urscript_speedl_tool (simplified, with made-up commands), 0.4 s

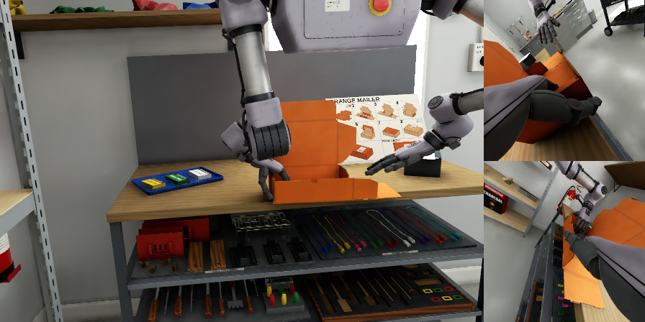R 460 357 1106, -13 99 3, -96 -14 24, 28, tips 56 104 74, 30 143 97, 5 151 106, -20 145 98, -44 122 85. L 86 401 1199, 7 100 0, -100 7 -4, 29, tips 77 -30 107, 23 -74 123, 5 -73 123, -14 -85 122, -39 -101 104. Base. Camera 1214, -1 23 97, 100 4 0

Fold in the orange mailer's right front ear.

right: speedl(in_tool([0.120, -0.004, 0.118, 0.00, 0.01, -0.04]), a=5)
right: rq_move(182)
right: set_thumb([0.000, 0.000, 0.000])
right: set_index([0.000, 0.000, 0.000])
right: set_middle([0.000, 0.003, -0.005])
right: set_ring([0.000, 0.000, 0.000])
right: set_little([0.000, 0.000, 0.000])
left: speedl(in_tool([0.000, 0.000, 0.000, 0.00, 0.00, 0.00]), a=5)
left: rq_move(171)
left: set_thumb([0.003, 0.002, 0.000])
left: set_index([0.000, 0.000, 0.000])
left: set_middle([0.000, 0.000, 0.000])
left: set_ring([0.000, 0.000, 0.000])
left: set_little([0.000, 0.000, 0.000])
set_base([0.000, 0.000, 0.000])
